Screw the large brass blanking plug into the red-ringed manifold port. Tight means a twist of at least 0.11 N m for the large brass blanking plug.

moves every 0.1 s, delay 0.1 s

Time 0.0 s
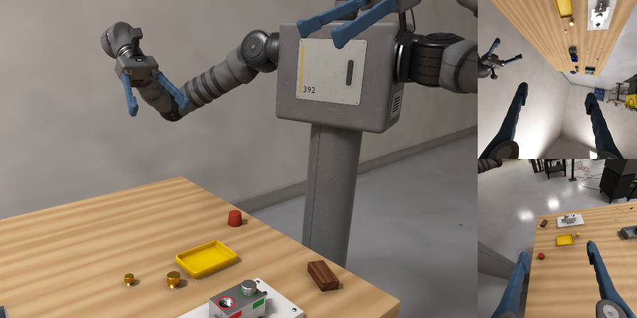C518 R457544470553558438424499435124e445561569 L534500417413546482525510404124e647519390

hold
L499501500501499500500
L497503499502499499500
L494507498505497497500
L490511497509495495494
L485516496512492494500
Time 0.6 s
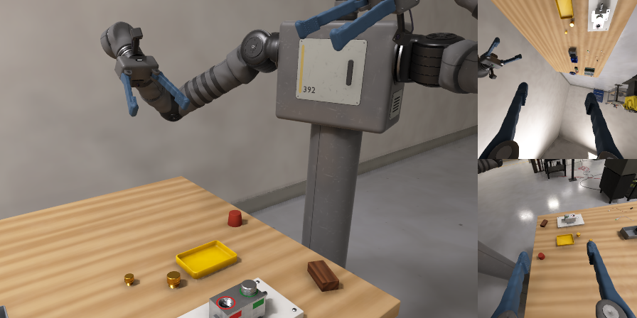C518 R457544470553558438424499435124e445561569 L533502417414549482527513405119e644518389

L481521495515490492494
L479525495516488490500
L477527494517487490491
L477529494516486490500
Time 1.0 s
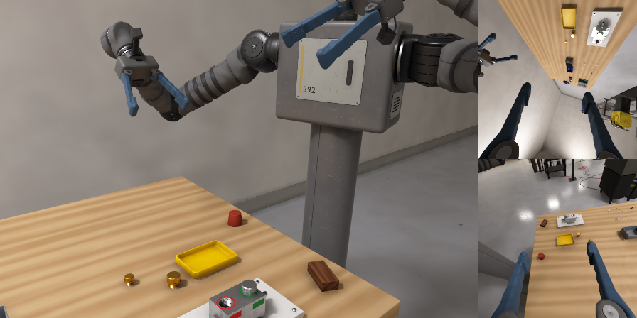C518 R457544470553558438424499435124e445561569 L528508416420558482538524411112e636517387

L477531494516486490490
L476532494516485490500
L475534493515484491489
L474536493515483492500
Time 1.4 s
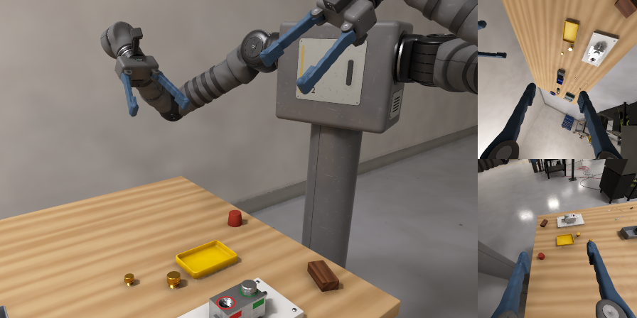C518 R457544470553558438424499435124e445561569 L520518414431570483555535424093e624516386

L474538493515483493488
L473540493515483495500
L472541493515482497488
L471542493514481500500
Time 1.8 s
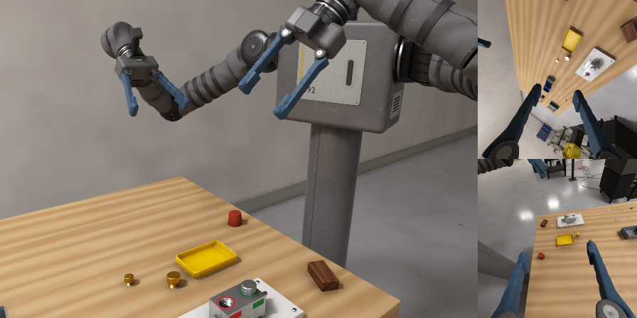C518 R457544470553558438424499435124e445561569 L511530411441579484571542443070e613519386

L471543493514481502490e482529506
L471544493514481504500e488525505
L472544493514481505492e492523505
L472544493513481505500e492522506
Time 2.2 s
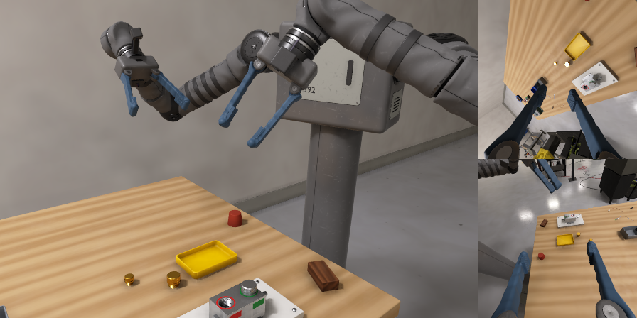C518 R457544470553558438424499435124e445561569 L501545409444581485581550468048e606528388

L472544494514482505495e491522506
L473543494514482503500e488518506
L475543494514481501500e485514507
L477542494514481498500e479511508
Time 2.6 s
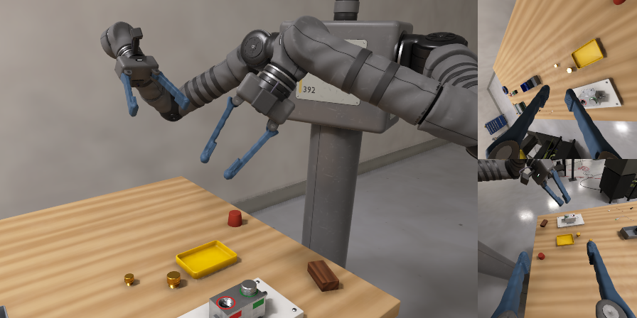C518 R457544470553558438424499435124e445561569 L492560406444581486582556495034e603535390

L478540494514482495500e476505507
L480538495513483493500e472500508
L482535495512483491500
L484534496512483489500
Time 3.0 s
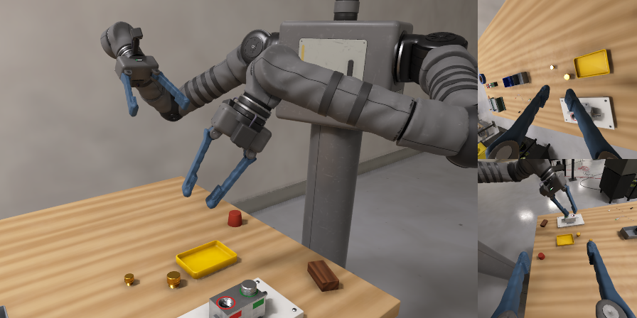C518 R457544470553558438424499435124e445561569 L484573405451586488583551522034e595537393

L485532496511483488500e465494512
L487531497510483487500e464490512
L488528497509482487500
L489527497509482487500
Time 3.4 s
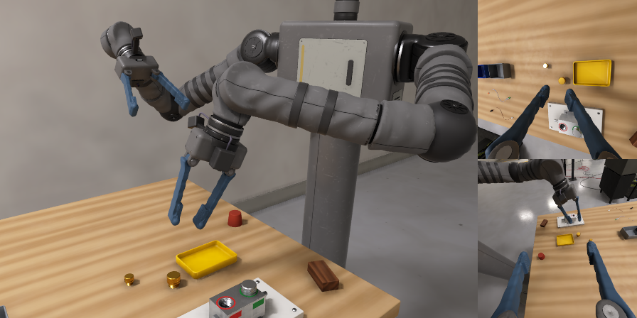C518 R457544470553558438424499435124e445561569 L478586403467594492582533547034e580535398

L490526497508482486500
L490525497507483486500
L491524498506482486500
L493521499505483487500
